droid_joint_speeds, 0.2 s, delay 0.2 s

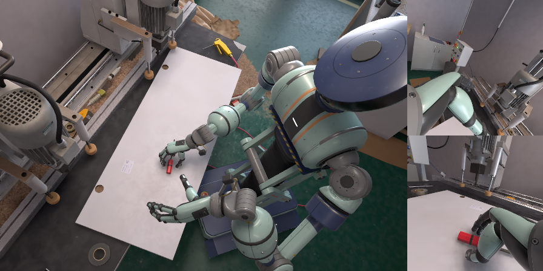R joints -6 14 -22 116 -12 -60 64, 478 -136 36, 28 33 -90, 89 -44 11, 43, tips 15 18 124, 24 76 125, 6 76 125, -10 40 66. L joints 44 25 -21 128 33 -88 96, 564 93 440, 37 -78 -50, -89 -44 4, 96, tips 15 12 123, 21 -106 124, 4 -106 125, -13 -107 122. Torso joints 426. Camera 642 314 1238, -26 -40 -88, -94 32 13

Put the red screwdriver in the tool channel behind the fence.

[0.00, 0.00, 0.00, 0.00, 0.00, 0.00, 0.00, 0.67, 0.000, 0.000, 0.000, 0.000, -0.008, 0.000, 0.000, -0.008, 0.000, 0.000, 0.000, 0.000, 0.00, 0.00, 0.00, 0.00, 0.00, 0.00, 0.00, 0.00, 0.000, 0.000, 0.000, 0.000, 0.000, 0.000, 0.000, 0.000, 0.000, 0.000, 0.000, 0.000, 0.000]
